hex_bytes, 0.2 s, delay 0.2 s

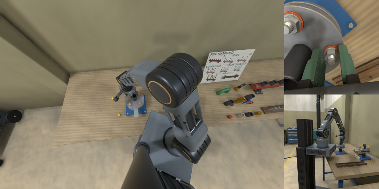R -93 619 291, 0 100 -1, -88 1 48, 25. Base. Head 22 65. Camera 1589, 0 91 42, 100 0 0

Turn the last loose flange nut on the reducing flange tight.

7FF8078027FB804781BB3800800800800800
